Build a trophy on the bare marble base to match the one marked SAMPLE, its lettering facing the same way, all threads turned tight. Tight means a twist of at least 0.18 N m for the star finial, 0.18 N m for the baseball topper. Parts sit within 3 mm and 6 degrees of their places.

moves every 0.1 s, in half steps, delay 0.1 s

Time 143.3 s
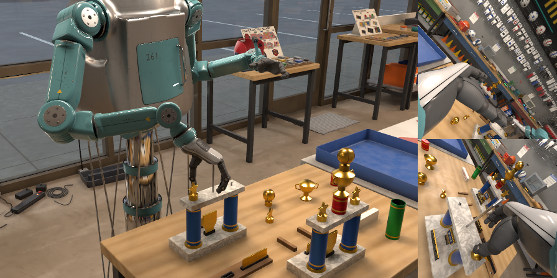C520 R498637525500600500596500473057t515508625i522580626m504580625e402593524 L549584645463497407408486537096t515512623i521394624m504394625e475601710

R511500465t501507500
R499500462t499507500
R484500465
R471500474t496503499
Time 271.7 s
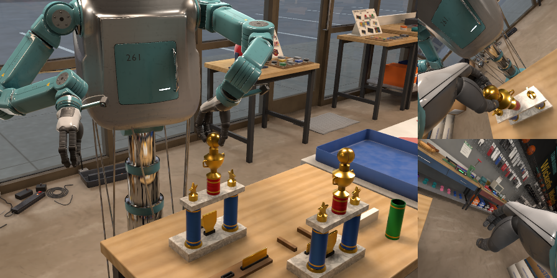C520 R415610503511594468504467406034t515522624i521571625m504572625e343593570 L501607534499600499566500425034t515479624i521429625m504430625e530547579

L498496501501592497500
L501496502502558499500
L501496502500522500500
hold
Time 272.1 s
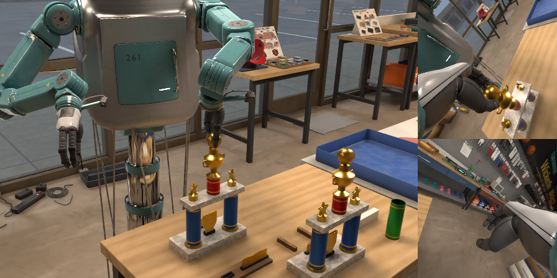C520 R415611503511594468504467406034t515522624i521571625m504572625e343593570 L501607534499600500512500401034t516479624i521429625m504430625e517546574

hold
L500496500499498498500t499487497i500509498m500503499
L500498500499496498500t500496500i500503500m500501500
L501498502500492500500t500501500i500499500m500499500
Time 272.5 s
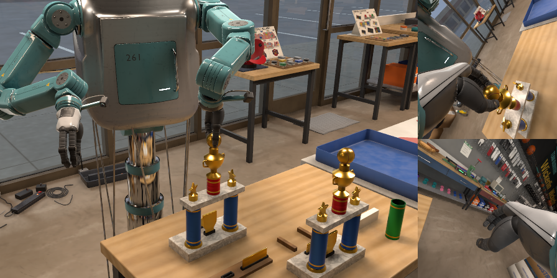C520 R415611503511594468504467406034t515522624i521571625m504572625e343593570 L501607534500600500511500401034t516479624i521429625m504430625e518546574

L501498502500488500500t500501500i500499500m500499500
L500498500500482500500t501501500i500498500m500498500
L500498500500470500500t501502500i500498500m500497500e513496503
L500500500500440500500t500504500i500495500m500494500
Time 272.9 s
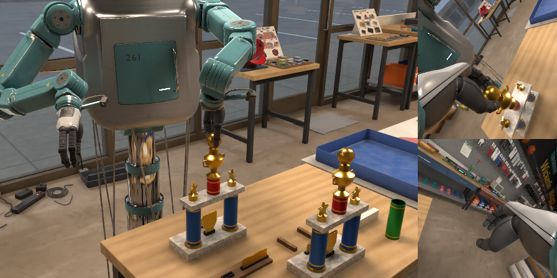C520 R415611503511594468504467406034t515522624i521571625m504572625e343593570 L501606534500600499520499402039t516482625i522427625m504429625e519546575

L500502500500412500500
L502502499501398502500t499501500e585510542
L502500499501394502500
L500500500499392503500
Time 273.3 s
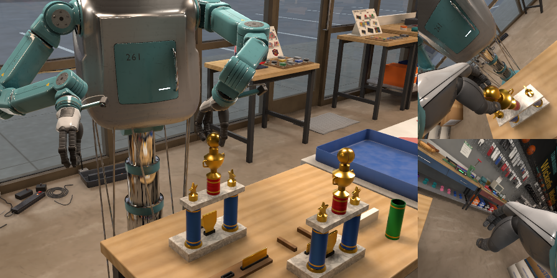C520 R415611503511594468504467406034t515522624i521571625m504572625e343592570 L501607534501600500570499429047t516485625i522422625m504423625e531547580

L500500500499392503500e593500576
L500498500499392503500
L500500500499394503500
L500500500499404503500e554476560
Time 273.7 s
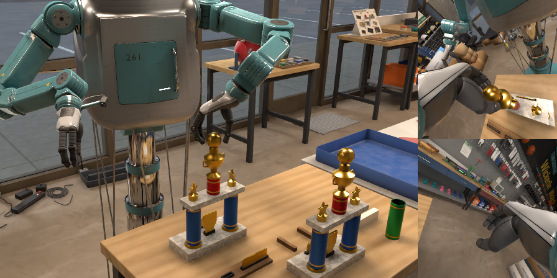C520 R415610503511594468504467406034t515522624i521571625m504572625e343592570 L501606533501600500600499501047t516484625i522422625m504423625e550547595

L500500500498412501500
L500500500498420501500e523454527
L498500501499428503500
L499500503501432502500e509486513
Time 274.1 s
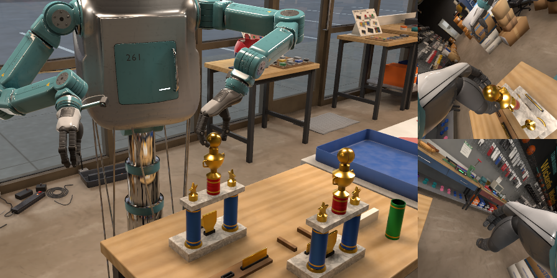C520 R415610503511594468504467406034t515522624i521571625m504572625e343592570 L501607533501600500578499563047t516484625i522422625m504423625e558540605

L499500503501442502500e505520511
L499498498498466501500
hold
L502500499500498500500
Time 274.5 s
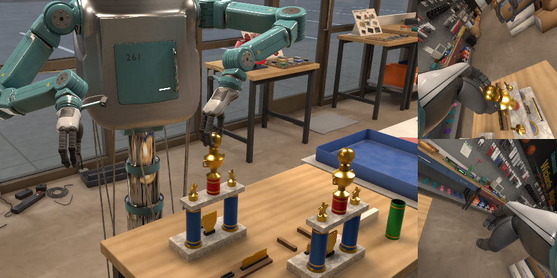C520 R415611503511594468504467406034t515522624i521571625m504572625e343592570 L501606534500600500548500588047t516484625i522422625m504423625e560540607

hold
L500500500
Lt500498500i499501500m501501500
L500500500500502500500t500494500i499505500m501505500
L500500500500504500500m500505500
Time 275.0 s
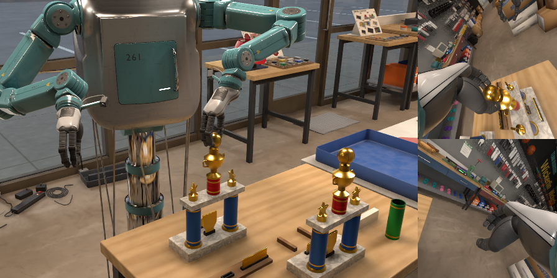C520 R415611503511594468504467406034t515522624i521571625m504572625e343592570 L501606533500600500547500588045t516483625i521423625m504423625e560540607

L500500500500506500500t499495500i500505500m500505500
L500500500500510500500t499500500i500505500m500505500
L499500498500516500500i500501500m500505500
L500500500500524500500t500495499i500503499m500501499
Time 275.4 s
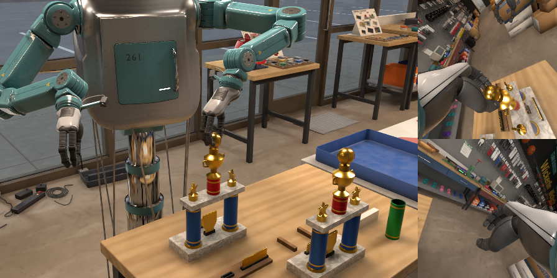C520 R415611503511594468504467406034t515522624i521571625m504572625e343592570 L501606533500600500553500585038t516481625i521427626m504429626e560540607

L501500502500540500500t500487498i500506499m500501499
L501500502500558500500t501485497i500508498m500502499
L498500501500570500500t500487497i500509498m500504499
L497500499500574500500i500510498
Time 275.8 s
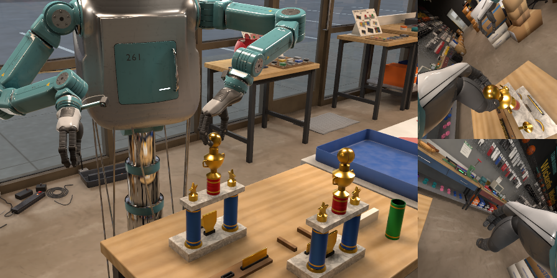C520 R415611503511594468504467406034t515522624i521571625m504572625e343592570 L501606533500600500578500563035t517478624i521427625m504429625e559541606

L496500502500576500500t498488497
L496498502500576500500t497486497i500511498m501504499
L496498502498558501500t497484497i500512498m501505499
L498498501498528501500t497483496m501505498
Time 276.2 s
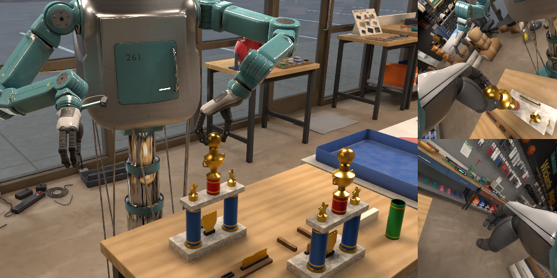C520 R415611503511594468504467406034t515522624i521571625m504572625e343592570 L501607533500600500599500514034t518478624i521428625m504430625e553547599

Lt496482496
Lt495482496i500512497
L498498501
hold
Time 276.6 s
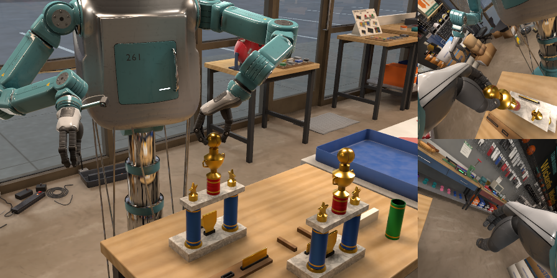C520 R415611503511594468504467406034t515522624i521571625m504572625e343592570 L501607533500600500600500508034t519478624i521428625m504430625e552548597

Lt495483496i500511498
Lt497492498i500505499m500502499
Lt500501500i500499500m500499500
hold
Lt500501500i500498500m500498500
Lt500501500i500498500m500498500
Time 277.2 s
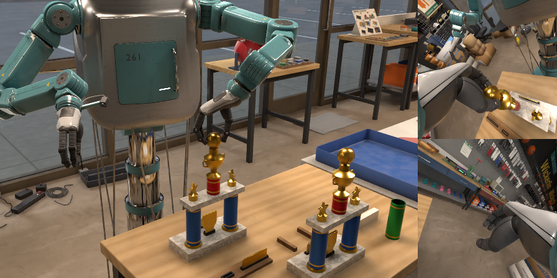C520 R415611503511594468504467406034t515522624i521571625m504572625e343592570 L501606534500600499600500508038t519481625i521427626m504429625e552548597

Lt500502500i500497500m500496500
Lt498506500i500495500m500493500
Lt497505500
Lt497503500
hold
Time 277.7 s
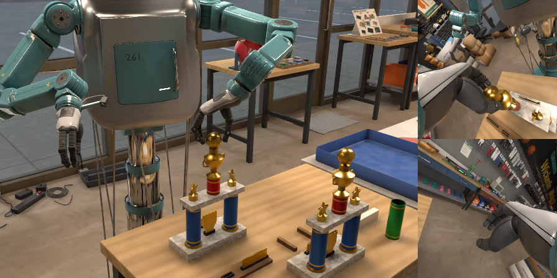C520 R415611503511594468504467406034t515522624i521571625m504572625e343592570 L501606533499600499600501508048t518485625i521422626m503422625e551548597

hold
L500498500t499500500m501500500
L500486500502500499500e500482496
L501468502e503474496
L501448502
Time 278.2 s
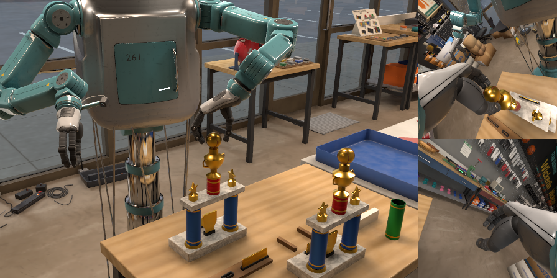C520 R415611503511594468504467406034t515522624i521571625m504572625e343593570 L501605534500600500600500508050t516486625i521421626m504421625e552546596

L501432506
L499430521
L500436538
L498442553
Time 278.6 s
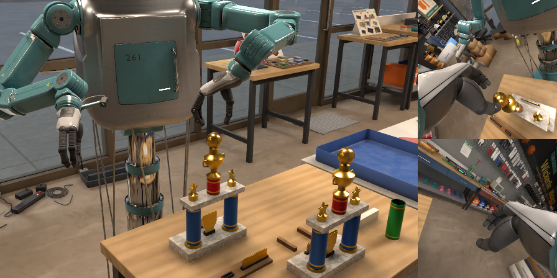C520 R415611503511594468504467406034t515522624i521571625m504572625e343593570 L501592536500600500600500508050t515486625i521421626m504421625e554540598

L498452557e525470536
Re500498500 L497464547
L499474532
L499488516
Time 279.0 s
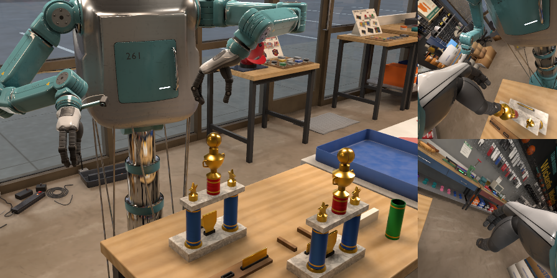C520 R415610503511594467504467406034t515522624i521571625m504572625e343592570 L500581547500600500600500508050t515486625i521421626m504421625e560534606

hold
L500500500
hold
hold
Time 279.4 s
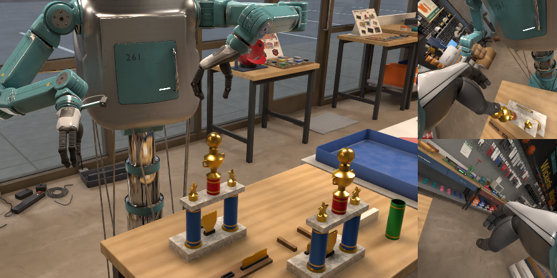C520 R415611503511594468504467406034t515522624i521571625m504572625e343592570 L500580549500600500600500508050t515486625i521421626m504421625e560534608

hold
hold
hold
hold
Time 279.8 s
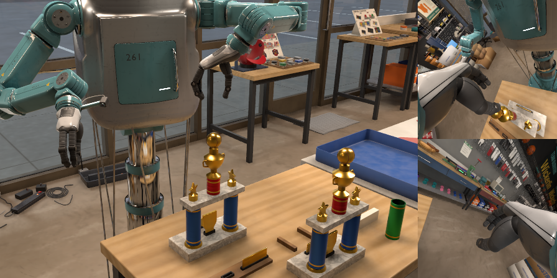C520 R415611503511594468504467406034t515522624i521571625m504572625e343592570 L500580549500600500600500508050t515486625i521421626m504421625e560534608

hold
hold
hold
hold
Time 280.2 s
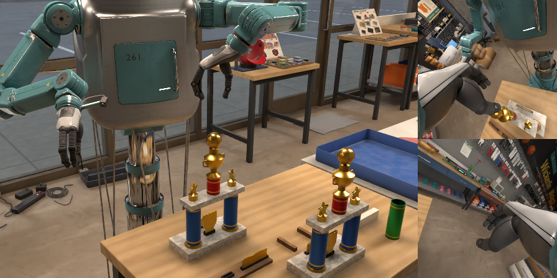C520 R415611503511594468504467406034t515522624i521571625m504572625e343592570 L500580549500600500600500508050t515486625i521421626m504421625e560534608

done
